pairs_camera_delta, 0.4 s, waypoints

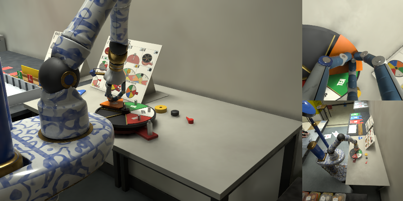R -167 -12 1445, -17 80 57, 41 -47 78, 7, tips 0 -11 146, 10 6 146, -11 6 146. Base. Camera 576, -2 -94 -35

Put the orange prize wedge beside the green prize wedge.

position x=+4 y=+6 z=-3 rotation rx=+1.6 ry=-3.6 rz=+2.4 grip=-7 thumb thumb_x=-1 thumb_y=+9 thumb_z=-4 index index_x=-7 index_y=-4 index_z=-3 middle middle_x=+11 middle_y=-7 middle_z=-7 | base forward=+0 left=+0 turn_left=+0.0
